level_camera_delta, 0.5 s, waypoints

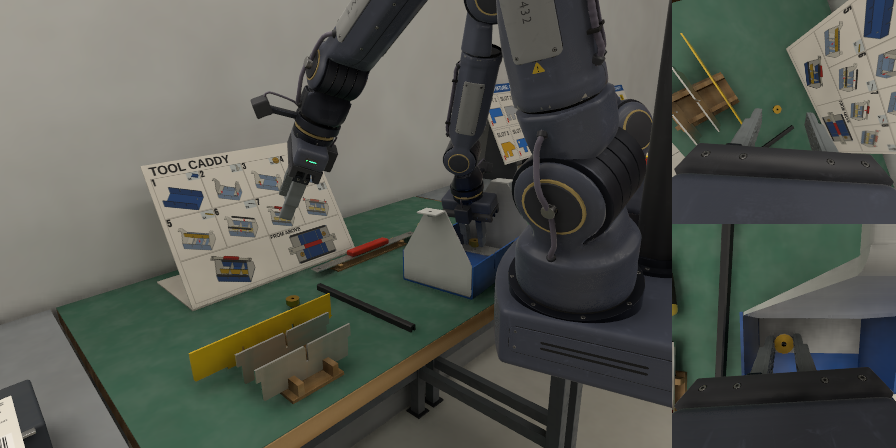R 297 372 1004, 22 94 27, 78 0 -63, 24. L -92 183 731, -42 87 26, -9 -32 94, 58. Base. Camera 1253, -2 30 95, 100 6 0

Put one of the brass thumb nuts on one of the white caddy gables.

R500505501500499500515 L500500500500500500500 B500500500
